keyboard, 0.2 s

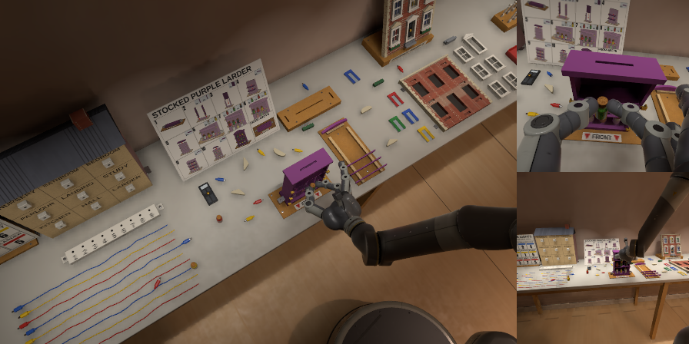R 181 1106 406, -45 47 76, 85 -4 53, 11, tips 0 -19 176, 30 106 171, 0 15 178, -30 106 171. Base. Camera 1300, 0 92 39, 100 0 0

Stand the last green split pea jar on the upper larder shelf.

> a7 f1 w11 x11
